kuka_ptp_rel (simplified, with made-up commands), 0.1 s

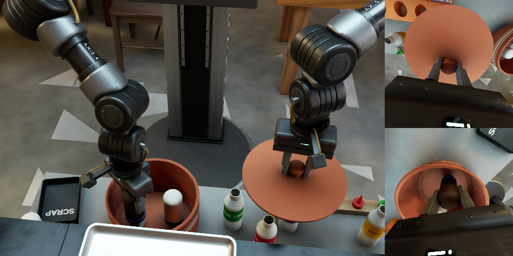R joints 93 -1 -131 72 -51 15 -151, 577 -74 115, 0 -1 -100, -67 -74 0, 43. L joints 104 33 -117 98 -70 10 147, 545 273 239, 0 0 -100, -11 -99 0, 33. Torso joints 697. Base. Camera 1115 124 963, -67 -8 -74, -11 99 0

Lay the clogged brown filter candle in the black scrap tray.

R: PTP_REL {A1 1.52, A2 0.85, A3 1.57, A4 1.44, A5 -1.69, A6 0.39, A7 3.66}
R: GRIP(33.5)
L: GRIP(0.0)
